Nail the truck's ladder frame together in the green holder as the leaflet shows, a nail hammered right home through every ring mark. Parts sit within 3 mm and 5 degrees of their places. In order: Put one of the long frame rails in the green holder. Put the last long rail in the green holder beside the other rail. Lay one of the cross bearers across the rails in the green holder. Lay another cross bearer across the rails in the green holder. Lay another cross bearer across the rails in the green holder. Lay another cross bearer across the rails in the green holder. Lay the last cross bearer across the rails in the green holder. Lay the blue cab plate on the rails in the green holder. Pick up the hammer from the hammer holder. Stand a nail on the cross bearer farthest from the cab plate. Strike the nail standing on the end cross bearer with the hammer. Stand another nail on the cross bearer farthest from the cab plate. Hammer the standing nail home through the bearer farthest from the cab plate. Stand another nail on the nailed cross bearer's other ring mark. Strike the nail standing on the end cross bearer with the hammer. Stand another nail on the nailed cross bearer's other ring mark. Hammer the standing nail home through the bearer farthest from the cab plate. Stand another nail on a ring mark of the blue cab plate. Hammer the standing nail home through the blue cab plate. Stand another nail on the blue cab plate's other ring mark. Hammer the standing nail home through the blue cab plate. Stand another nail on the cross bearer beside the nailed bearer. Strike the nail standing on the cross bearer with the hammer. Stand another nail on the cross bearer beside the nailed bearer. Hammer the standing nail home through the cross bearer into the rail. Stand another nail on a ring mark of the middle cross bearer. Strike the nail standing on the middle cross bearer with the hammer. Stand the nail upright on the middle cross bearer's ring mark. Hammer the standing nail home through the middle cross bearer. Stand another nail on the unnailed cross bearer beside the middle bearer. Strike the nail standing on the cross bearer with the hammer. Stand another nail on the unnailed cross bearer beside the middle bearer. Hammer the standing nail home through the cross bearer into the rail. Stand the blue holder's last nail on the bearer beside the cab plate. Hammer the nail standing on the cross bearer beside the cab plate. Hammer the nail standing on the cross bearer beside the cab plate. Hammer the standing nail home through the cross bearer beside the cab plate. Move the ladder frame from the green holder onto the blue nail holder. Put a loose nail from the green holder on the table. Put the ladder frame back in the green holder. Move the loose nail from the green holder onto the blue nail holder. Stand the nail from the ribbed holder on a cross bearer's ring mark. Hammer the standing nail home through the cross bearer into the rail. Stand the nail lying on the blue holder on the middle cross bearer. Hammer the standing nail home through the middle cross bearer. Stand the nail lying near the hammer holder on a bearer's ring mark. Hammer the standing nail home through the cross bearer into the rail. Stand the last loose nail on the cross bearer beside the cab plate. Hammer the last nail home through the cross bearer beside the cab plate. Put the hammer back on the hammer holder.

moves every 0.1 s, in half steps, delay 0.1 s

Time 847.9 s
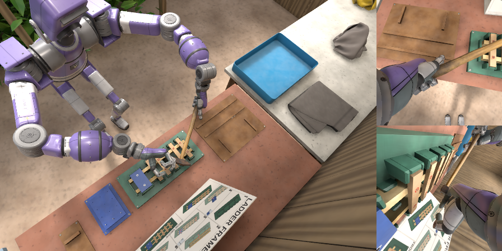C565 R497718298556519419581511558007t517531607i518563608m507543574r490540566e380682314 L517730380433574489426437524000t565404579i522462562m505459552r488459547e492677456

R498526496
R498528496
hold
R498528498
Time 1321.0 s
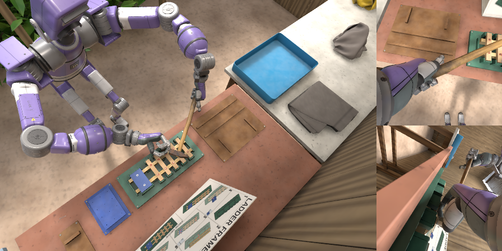C565 R494729321567515427574496567000t517540606i519551608m507544567r490541560e381687316 L515723387433573488427437525000t564404578i522462563m505459552r488459547e490671464

L487510505
L473522507
L471524507496500502500
L477516506
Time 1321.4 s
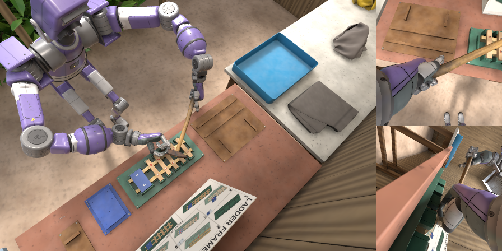C565 R494729321567515427574496567000t517540606i519551608m507544567r490541560e381687316 L511727388433573488427436525000t564404578i522462563m505459552r488459547e490672468

L487514505
L496512502498500500500
L500508500500500498500
L502502500502500496500
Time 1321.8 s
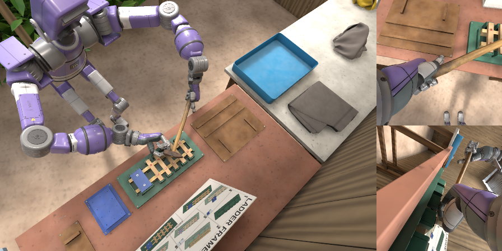C565 R494729321567515427574496567000t517540606i519551608m507544567r490541560e381687316 L509730389433573489427436525000t564404578i522462563m505459552r488459547e490673469

L500500500
L500500500
hold
hold
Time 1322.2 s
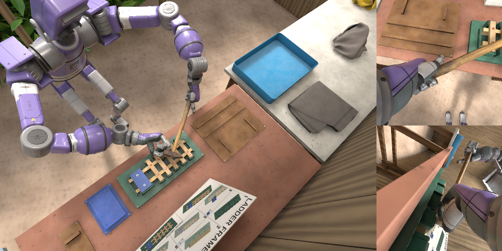C565 R494729321567515427574496567000t517540606i519551608m507544567r490541560e381687316 L509730389434574489426437524000t564404578i522462562m505459552r488459547e490673468

Ri501498499
Rt500501500i500499500
Rt500499500i500501500
Rt500498500
Rt500497500i500503500
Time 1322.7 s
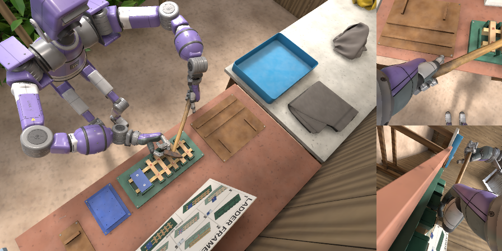C565 R494729321567515427574496567000t517539607i519551608m507544568r490541560e381687316 L509730389434574489426437524000t564404578i522462562m505459552r488459547e490673468

Rt500495500i499507500m500500502r500500502
Rt500491500i498511500r500499504
Rt500494500m500500505r500499504
Rm500499503r500499503
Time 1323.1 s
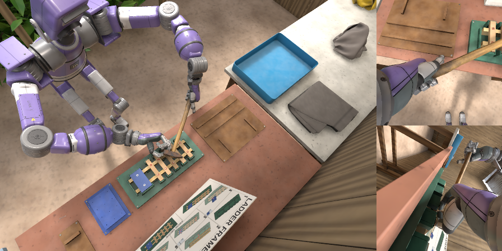C565 R494729321567515427574496567004t517532606i518560608m507544569r490541563e381687316 L509730389434574489426437524000t564404578i522462562m505459552r488459547e490673468

Rm500499503r500500502
R498500504m500500502
R486496515r500500501
R477488526498500502500e490480495
